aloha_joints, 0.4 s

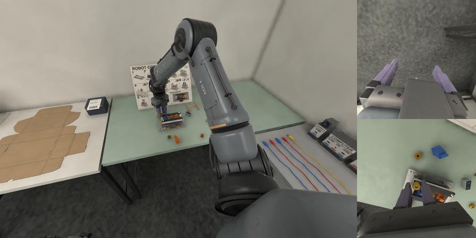R joints -28 136 -39 88 -15 42 -25, 339 -700 891, 0 0 -100, -64 -76 0, 27. L joints 27 -12 -37 83 18 -113 22, 488 -49 775, 0 0 -100, 0 -100 0, 94. Torso joints 310. Base. Head -84 44. Camera 169 -82 1447, 8 -72 -69, -99 -10 0
[0.478, -0.218, -0.648, 1.455, 0.315, -1.981, 0.379, 1.00, -0.483, 2.366, -0.678, 1.532, -0.262, 0.726, -0.444, 0.28, 0.310, 0.000, 0.000, 0.000, -1.466, 0.766]

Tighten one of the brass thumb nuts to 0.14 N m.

[0.478, -0.218, -0.647, 1.456, 0.315, -1.982, 0.378, 1.00, -0.529, 2.416, -0.735, 1.542, -0.114, 0.732, -1.256, 0.28, 0.309, 0.000, 0.000, 0.000, -1.466, 0.766]
